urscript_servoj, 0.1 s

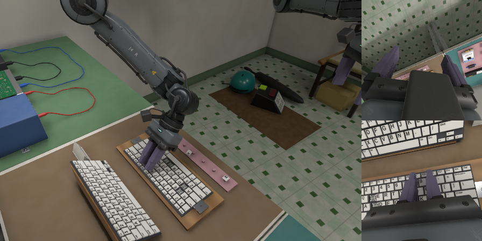R joints -15 39 -54 86 51 -76 -77, 174 -427 22, 0 -65 -76, -100 -1 0, 21. L joints 14 -8 -29 91 19 -104 63, 462 9 248, 1 -10 -100, 77 -63 7, 94. Torso joints 673. Base. Camera 595 -657 569, -59 50 -63, 63 77 2
servoj([-0.2538, 0.6752, -0.9481, 1.4964, 0.8907, -1.3312, -1.3508]) # right
rq_move(197) # right
servoj([0.2374, -0.1359, -0.5145, 1.5896, 0.3305, -1.8187, 1.0968]) # left
rq_move(0) # left
set_torso([0.673])
set_base([0.000, 0.000, 0.0000])

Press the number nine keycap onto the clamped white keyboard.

rq_move(173) # right
